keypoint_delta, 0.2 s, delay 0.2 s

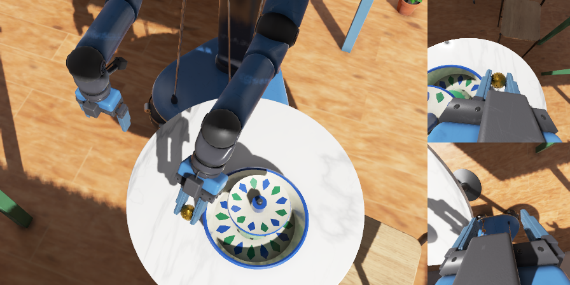R -258 983 567, 0 100 0, -92 0 39, 94. L -46 933 303, -31 82 -49, -84 1 54, 32. Camera 1067, 1 89 45, 100 -1 0

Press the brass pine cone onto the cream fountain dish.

R500500500 L577444509527499483474499517
